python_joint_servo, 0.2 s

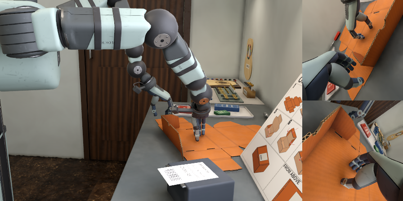R joints 96 7 36 68 2 -16 -77, 581 -13 16, 5 -3 -100, 38 92 0, 36, tips 13 15 105, 18 64 105, 3 64 105, -10 65 102. L joints 120 7 29 116 30 30 -10, 487 116 66, 2 13 -99, -97 22 1, 33, tips 12 -17 104, 18 -64 105, 3 -60 105, -10 -61 102. Torso joints 724. Base. Camera 166 -906 390, 26 94 -25, 97 -26 1
right.servo_j([1.684, 0.124, 0.625, 1.178, 0.036, -0.277, -1.337])
right.gripper.move(0.036)
right.move_thumb(0.013, 0.015, 0.105)
right.move_index(0.018, 0.064, 0.105)
right.move_middle(0.003, 0.064, 0.105)
right.move_ring(-0.010, 0.065, 0.102)
left.servo_j([2.100, 0.130, 0.503, 2.023, 0.529, 0.516, -0.172])
left.gripper.move(0.033)
left.move_thumb(0.012, -0.017, 0.104)
left.move_index(0.018, -0.064, 0.105)
left.move_middle(0.003, -0.060, 0.105)
left.move_ring(-0.010, -0.061, 0.102)
torso.move(0.724)
base.move(0.000, 0.000, 0.000)

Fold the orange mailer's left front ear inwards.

right.servo_j([1.684, 0.113, 0.618, 1.180, 0.052, -0.284, -1.330])
right.gripper.move(0.044)
right.move_index(0.020, 0.078, 0.105)
right.move_ring(-0.010, 0.064, 0.102)
left.servo_j([2.228, 0.222, 0.477, 2.088, 0.441, 0.436, -0.343])
left.move_thumb(0.013, -0.016, 0.104)
left.move_index(0.018, -0.063, 0.105)
left.move_middle(0.003, -0.063, 0.105)
left.move_ring(-0.010, -0.063, 0.102)
torso.move(0.723)
